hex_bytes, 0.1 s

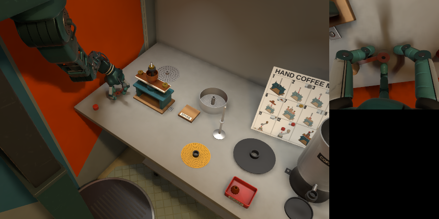R -266 1009 1001, 0 100 0, -98 0 -18, 46, tips 0 -31 153, 28 16 152, -27 15 152. Base. Camera 1774, -2 75 66, 100 2 0

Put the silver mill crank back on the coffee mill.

800800800800800800BAB80083A8017D87E680D8327EA7FF800800800
